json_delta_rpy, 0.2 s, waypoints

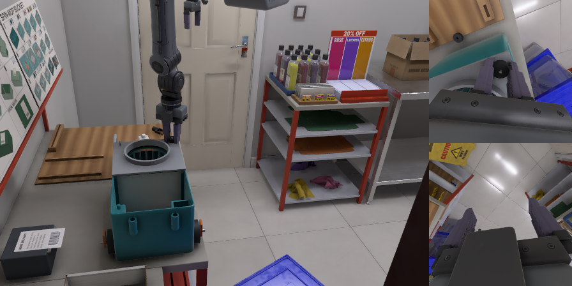R 502 -329 389, 0 0 -100, 0 -100 0, 94. L 71 493 189, 0 0 -100, -99 -16 0, 27. Base. Camera -586 1430 795, 41 -78 -48, -88 -48 4

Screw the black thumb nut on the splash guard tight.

{"right": {"position": {"x": -0.2, "y": 0.3, "z": -0.2}}, "left": {"position": {"x": -0.5, "y": 1.4, "z": 0.1}, "rotation": {"roll": 0.0, "pitch": 0.0, "yaw": 0.2}, "grip": 0.45}, "base": {"forward": 0.0, "left": 0.2, "turn_left": 0.0}}
